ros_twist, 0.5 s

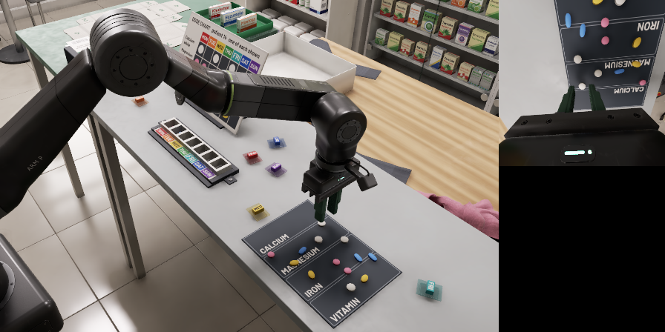R 662 -350 49, 0 0 -100, -99 10 0, 26. Base. Camera 80 -722 729, 54 55 -64, 71 -70 -1

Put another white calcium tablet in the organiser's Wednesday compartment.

twist: {linear: {x: 0.003, y: 0.005, z: -0.001}, angular: {x: 0.00, y: 0.00, z: 0.00}}
gripper: {position: 0.026}
cmd_vel: {linear: {x: 0.000, y: 0.000}, angular: {z: 0.000}}
